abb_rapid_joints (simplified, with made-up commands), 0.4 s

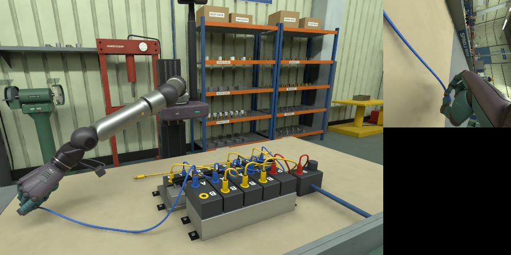R joints 24 94 -68 42 -113 -22 140, 566 -601 860, -30 -53 -79, 86 -51 1, 2, tips 18 35 107, 18 58 108, 7 45 61, -10 41 55, -22 42 50. Torso joints 745. Base. Camera 1195 -350 1212, -90 35 -25, 37 93 -3
MoveAbsJ [24.0,93.6,-68.0,42.2,-113.1,-22.0,139.6], v10, fine, tool0;
g_MoveTo 1.6;
Set_thumb [18.5,35.1,106.7];
Set_index [18.2,58.4,108.0];
Set_middle [6.6,44.9,61.1];
Set_ring [-9.7,41.3,55.1];
Set_little [-21.7,41.6,50.1];
Set_torso [744.6];
Set_base [0.0,0.0,0.0];

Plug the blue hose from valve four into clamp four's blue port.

MoveAbsJ [20.8,82.8,-60.4,52.8,-106.7,-23.6,138.8], v150, fine, tool0;
g_MoveTo 0.0;
Set_thumb [18.6,49.2,97.7];
Set_index [21.3,43.5,98.9];
Set_middle [6.6,45.3,60.7];
Set_ring [-10.2,42.5,55.1];
Set_little [-21.3,41.4,50.2];
Set_base [-0.1,0.2,0.0];
